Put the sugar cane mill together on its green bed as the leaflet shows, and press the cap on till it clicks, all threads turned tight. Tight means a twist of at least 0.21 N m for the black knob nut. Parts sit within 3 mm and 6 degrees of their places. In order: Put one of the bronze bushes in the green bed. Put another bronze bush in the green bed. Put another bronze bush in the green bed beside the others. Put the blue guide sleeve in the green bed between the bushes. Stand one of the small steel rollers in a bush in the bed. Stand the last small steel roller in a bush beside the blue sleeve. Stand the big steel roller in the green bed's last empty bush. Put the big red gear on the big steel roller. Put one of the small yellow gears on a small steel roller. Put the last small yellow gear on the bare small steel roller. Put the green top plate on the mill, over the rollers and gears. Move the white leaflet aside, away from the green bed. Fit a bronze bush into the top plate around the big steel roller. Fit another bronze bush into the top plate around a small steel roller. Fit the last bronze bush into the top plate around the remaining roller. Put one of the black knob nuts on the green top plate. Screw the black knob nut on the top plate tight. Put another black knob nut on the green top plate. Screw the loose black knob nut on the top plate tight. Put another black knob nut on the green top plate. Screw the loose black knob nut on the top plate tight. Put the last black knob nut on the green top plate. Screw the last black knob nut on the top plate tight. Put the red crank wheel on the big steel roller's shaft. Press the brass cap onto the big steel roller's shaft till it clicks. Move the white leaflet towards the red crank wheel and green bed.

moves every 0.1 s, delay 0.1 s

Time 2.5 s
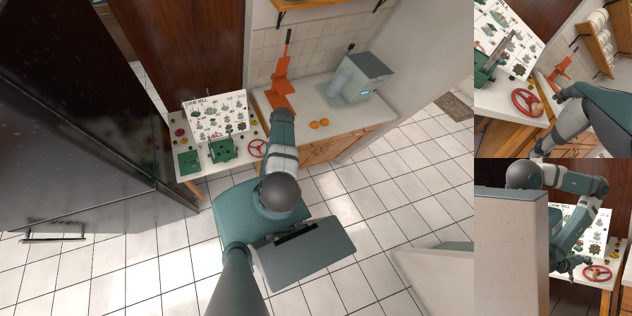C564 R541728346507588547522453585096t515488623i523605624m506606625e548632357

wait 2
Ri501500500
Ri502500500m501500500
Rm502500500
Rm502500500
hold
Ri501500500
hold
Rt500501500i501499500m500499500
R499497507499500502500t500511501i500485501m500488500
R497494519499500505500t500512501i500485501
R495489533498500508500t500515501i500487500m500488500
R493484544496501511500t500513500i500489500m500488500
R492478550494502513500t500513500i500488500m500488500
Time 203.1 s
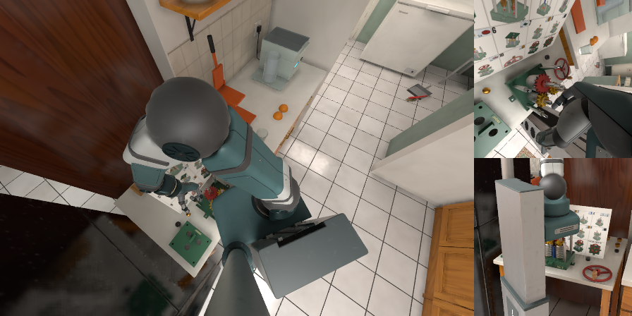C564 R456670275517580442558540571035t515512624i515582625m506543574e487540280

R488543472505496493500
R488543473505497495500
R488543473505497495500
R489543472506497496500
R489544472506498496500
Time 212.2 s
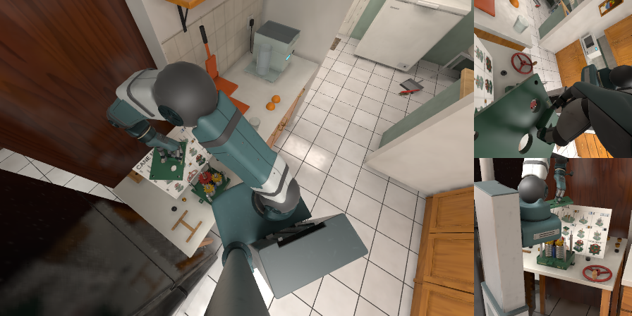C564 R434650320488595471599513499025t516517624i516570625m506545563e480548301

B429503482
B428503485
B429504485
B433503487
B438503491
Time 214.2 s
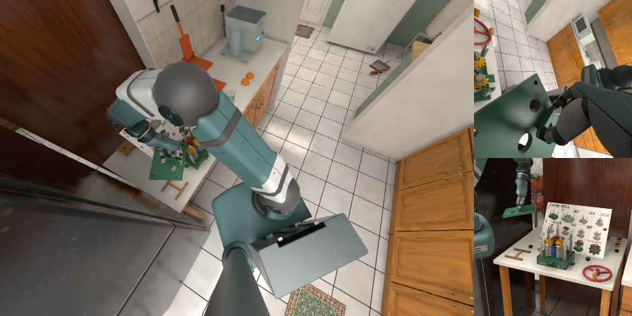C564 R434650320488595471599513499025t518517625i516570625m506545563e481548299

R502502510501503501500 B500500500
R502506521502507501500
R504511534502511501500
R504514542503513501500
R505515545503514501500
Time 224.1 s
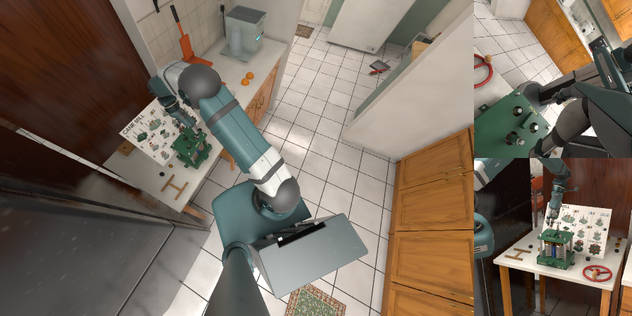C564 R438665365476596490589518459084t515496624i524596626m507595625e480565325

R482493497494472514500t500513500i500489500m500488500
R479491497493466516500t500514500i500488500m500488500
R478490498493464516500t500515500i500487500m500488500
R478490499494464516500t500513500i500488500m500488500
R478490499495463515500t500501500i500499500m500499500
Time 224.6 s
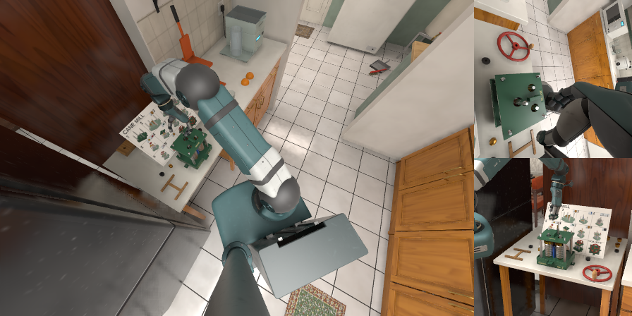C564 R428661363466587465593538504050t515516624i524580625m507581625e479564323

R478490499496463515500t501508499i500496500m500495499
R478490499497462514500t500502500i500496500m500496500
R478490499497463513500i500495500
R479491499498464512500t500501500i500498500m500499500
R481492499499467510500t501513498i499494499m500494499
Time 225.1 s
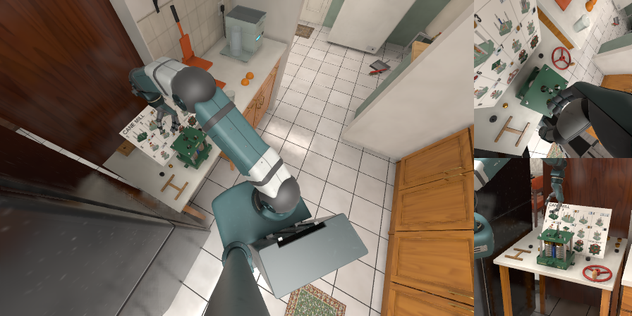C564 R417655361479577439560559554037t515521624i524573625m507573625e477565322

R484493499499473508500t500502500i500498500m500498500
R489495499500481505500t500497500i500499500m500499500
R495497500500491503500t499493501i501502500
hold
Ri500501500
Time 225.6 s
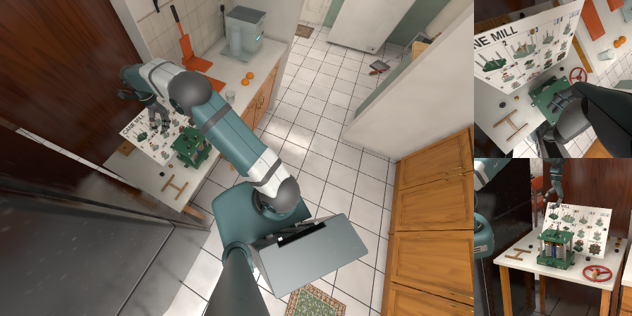C564 R411652360494574434531565570034t515522624i524572625m507572625e475567321

hold
R500500500500500500500 B503500500
B511500500
B524500500
B538500499
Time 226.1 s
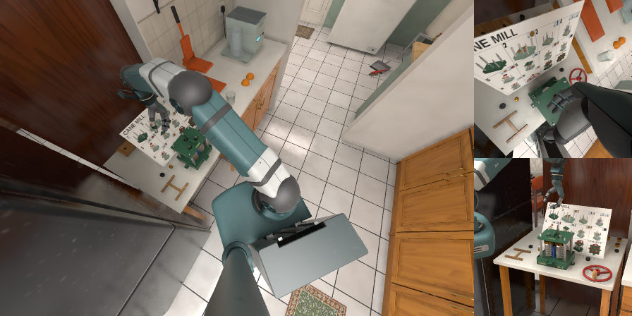C564 R411652361494575434531564570036t515521624i524572625m507572625e475566322

B549500499
B558500499
B563500499
B566500499
B564500499
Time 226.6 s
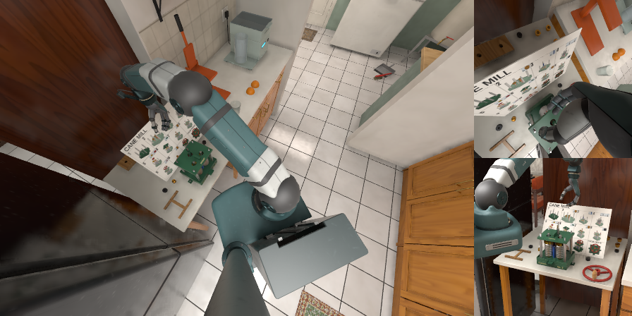C564 R411652360494575434532565570036t515521624i524572625m507572625e475566321

B560500500
B552500500
B541500500
B528500500
B515500500
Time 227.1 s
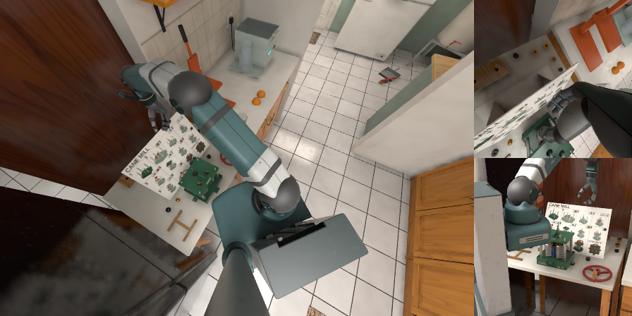C564 R411653360494574433532565569036t515521624i524572625m507572625e476567319

hold
hold
hold
hold
hold
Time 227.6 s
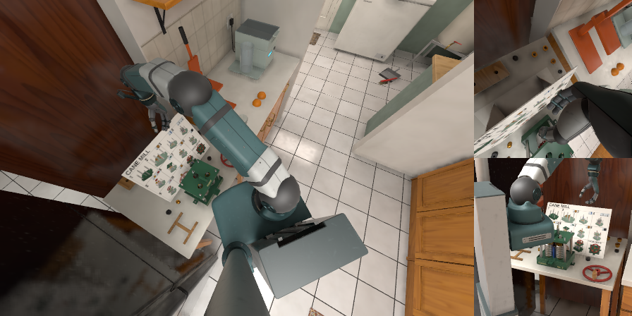C564 R411652360494575434532565570036t515521624i524572625m507572625e475567321

hold
hold
R496499500500493502500
R490498500500484504500
R485497499501475506500
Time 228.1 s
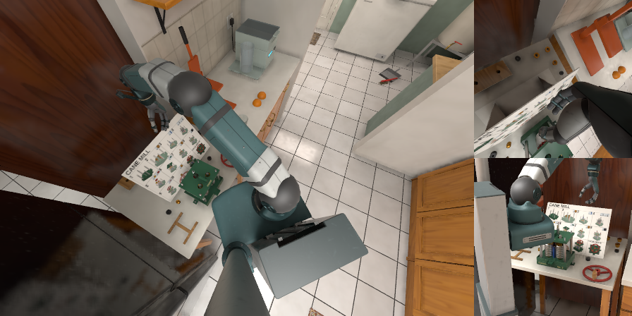C564 R410652360497574433526565571036t515521624i524572625m507572625e475567321

R482497499501470508500
R481498498502467508500
R480501498503466508500
R480503497503466507500
R481503496504466507500
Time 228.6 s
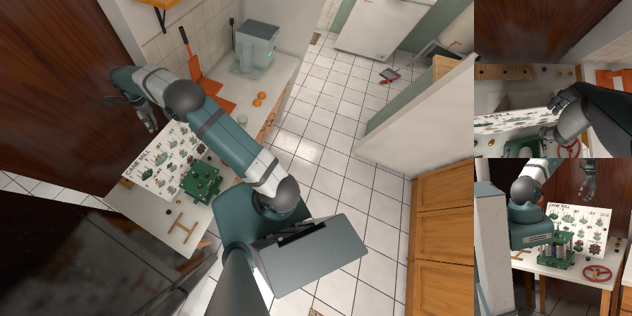C564 R401652360525578443470562572036t515521624i524572625m507572625e470572320

R481504495504466506500
R482504495505466506500
R484506495505468505500
R487507494505472505500
R494511494504480504500
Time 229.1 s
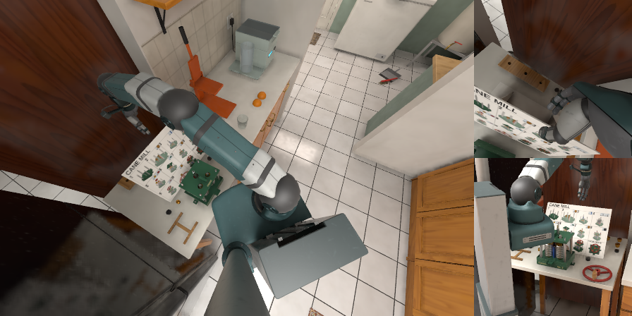C564 R393655358543585468432553550036t515521624i524572625m507572625e466575317

R501514494503488502500
R504512496501495501500
R503508498
R501504499500500500500
hold
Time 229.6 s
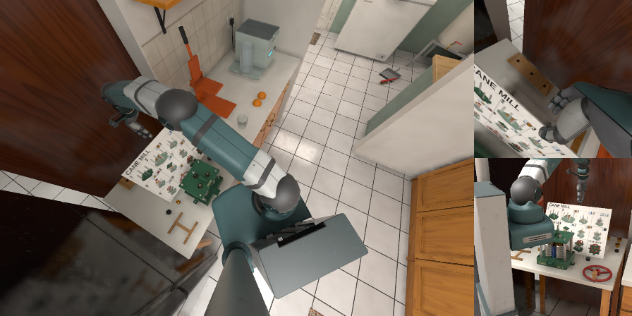C564 R393660356545587478423550540036t515521624i524572625m507572625e466574316

hold
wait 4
R504504499
R507510498
R509515497
R509516496
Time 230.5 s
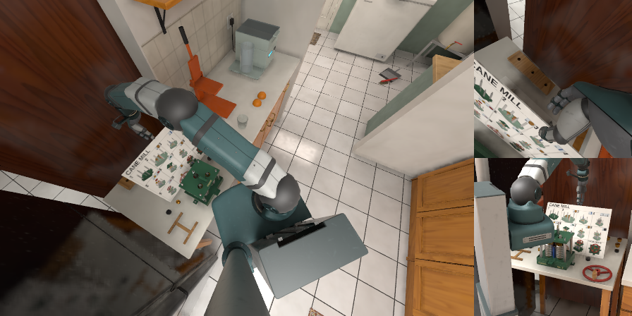C564 R395663356545587478423550540036t515521624i524572625m507572625e466573316

R508514496
R507512496
R506509497
R504506498
R502503499500501500500
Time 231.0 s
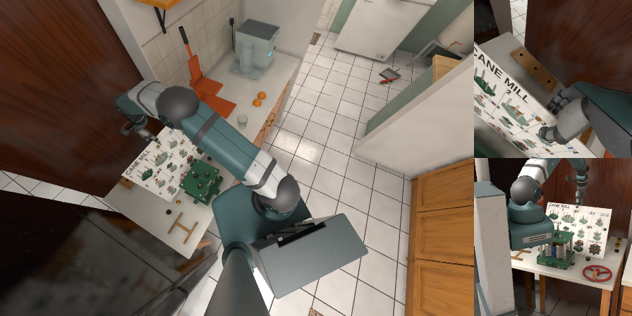C564 R399669354545587478423550540036t515521624i524572625m507572625e467572315

hold
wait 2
Rt500505500i500496500m500495500
hold
Rt500505500i500496500
Rt500504500i500496500m500495500
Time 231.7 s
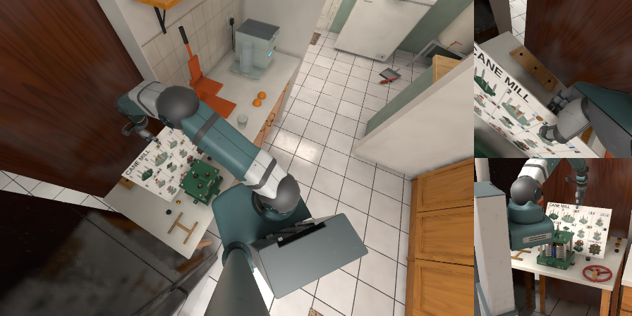C564 R399670354545587477424550541028t515525624i524569625m507568625e467571315

Rt500504500i500496500m500495500
Rt500504500i500496500
Rt500504500i500496500m500495500
Rt500504500i500496500m500495500
Rt500504500i500495500m500495500
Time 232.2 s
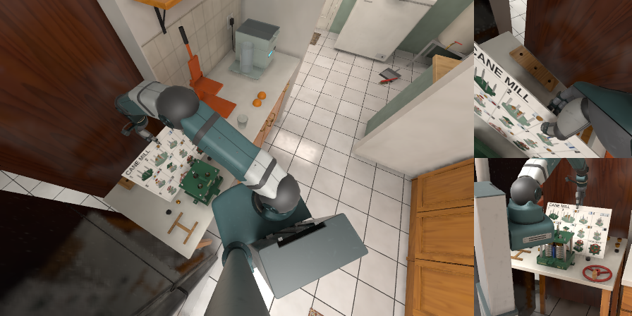C564 R399670354545587477424550541018t515530624i524564625m507562625e467571315

Rt500504500i500495500m500495500
Rt500504500i500495500m500495500
Rt500504500i500495500m500495500
Rt500504500i500495500m500495500
Rt500504500i500495500m499500500
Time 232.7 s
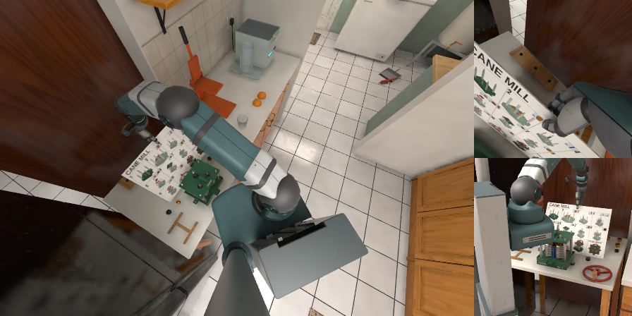C564 R399670354545587477424550541004t515537624i524556625m507554626e467572315

Rt500504500i500495500m500501500
Rt500504498i499498499m499496498
Rt501513495i498494497m499490496
Rt502522490i497489495m499487494
Rt503524489i497488494m499488493
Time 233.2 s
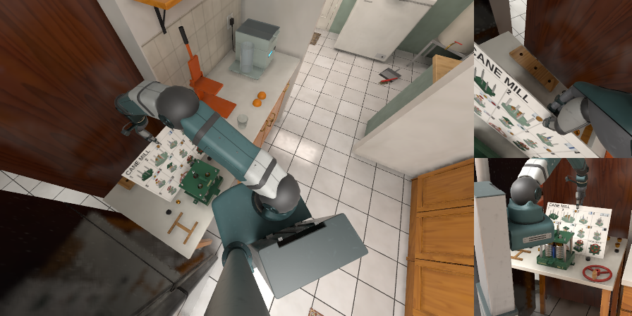C564 R399670354545587477424550541000t515539624i523553625m506552625e467572315

Rt503524489m499488493
Ri497489495
hold
R501498500500500501500m500488494
R504497499501500502500
R508495497502499503500
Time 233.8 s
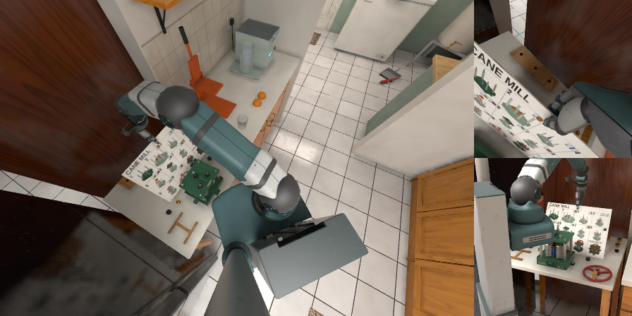C564 R399670354544587477424550541000t515540624i523553625m505552625e468571315

R512493494503499504500
R515491492504500506500
R518489490504500507500
R520489489505500507500
R521490489505500508500
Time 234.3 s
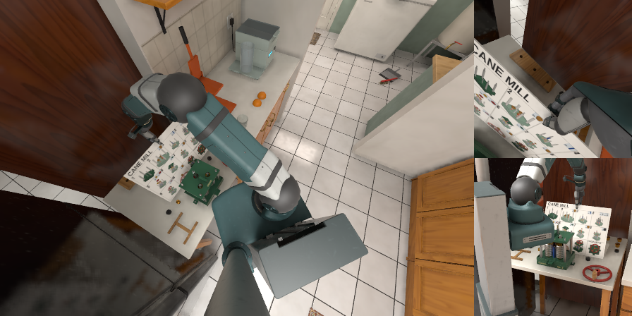C564 R405667351537591483419540543000t515540623i523553625m507552625e474560311

R520488490505500507500
R518485491504500506500
R513481493502500504500
R506477496
R498478494500499500500
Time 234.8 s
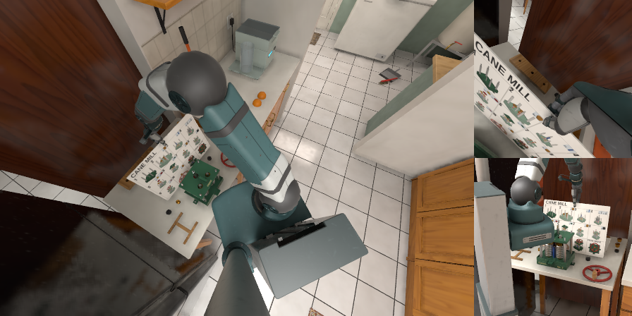C564 R414659346525596490415527546000t515540624i523553625m507552625e486545304

R492484489
R488490483499498500500
R486494480499498500500
R485497479499498500500
R486499479499498501500
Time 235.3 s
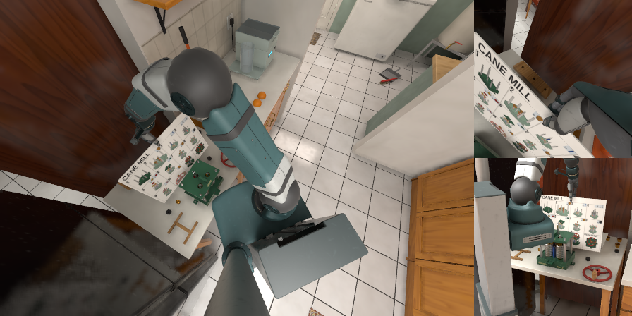C564 R410653340525596490414527543000t516540624i523553625m507552625e487544301

R486498478499498501500
R486498478
R485498478498498500500
R485499479t502523490m498488493
R485500479499498501500
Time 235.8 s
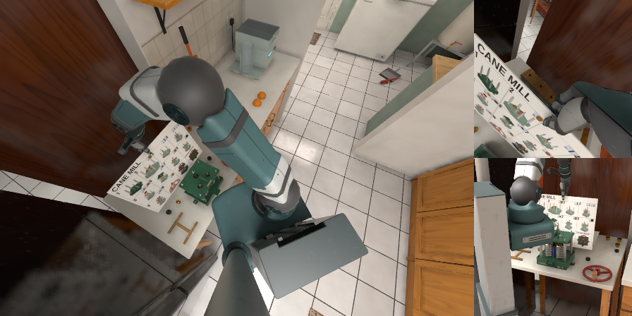C564 R402653329524596489412527540000t516540624i523553625m507552625e484545297

R486500478499498501500
R486500478499498501500
R486500478499498500500
R486500479499498500500
R485500478499498501500
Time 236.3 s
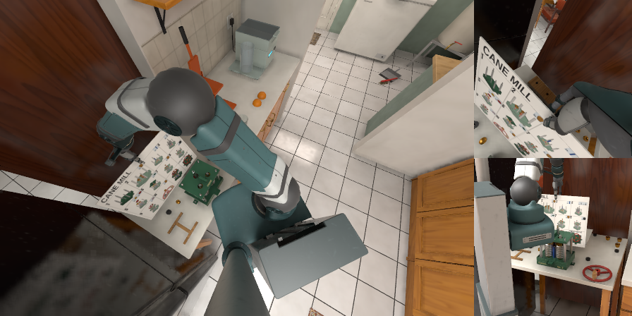C564 R394653317524596488410527535000t515540624i522553625m502551625e479547293

R487504480499498501500
R490511484
R493518491t501523490m503490495
R495522497499500499500
R492520502499500497500
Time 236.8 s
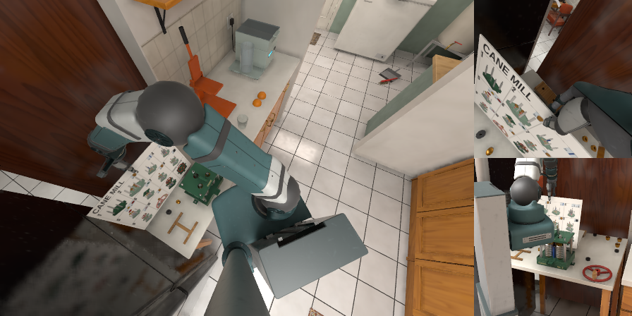C564 R389659310524596487409527533000t515540624i522553625m504551625e474552292

R486515505498500494500
R481511507498500492500
R478509508498499492500
R479508508498499492500
R480508507498500492500
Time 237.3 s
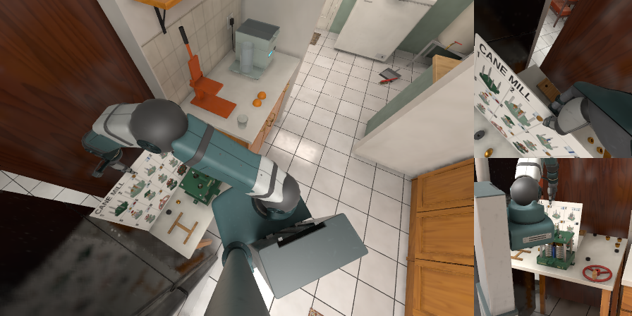C564 R382666312534593485413537532000t515540624i523553625m507552625e465562294

R483508506498500493500
R486507505498500494500
R490506503499500496500
R494504502499500497500
R497502501
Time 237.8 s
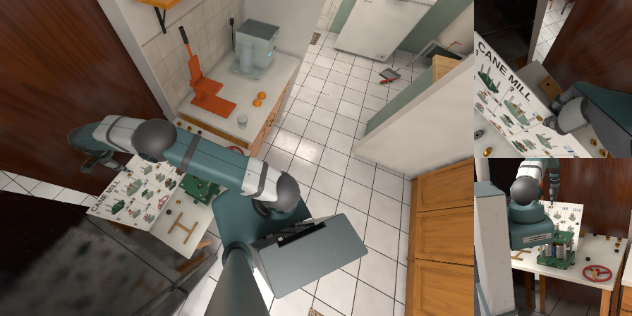C564 R374669315545587482418548530000t515540624i523553625m507552625e456579297

hold
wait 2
Rt500512496i499494498m499494497
Rt501500500i500499500m500499500
Rt500498500i500502500m500502500
Rt500496500i500504500m500504500
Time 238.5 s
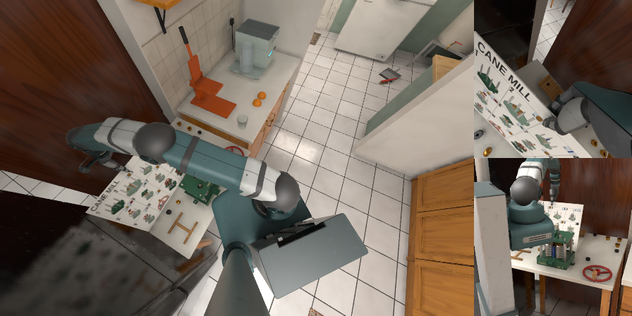C564 R373670315546587482418550530000t515538624i523553625m507552626e454581297

Rt500490500i500511500m500515501
Rt500480499i500517500m500520499
Rt500486500i501515500m500516499
Rt500492500m500508499
hold
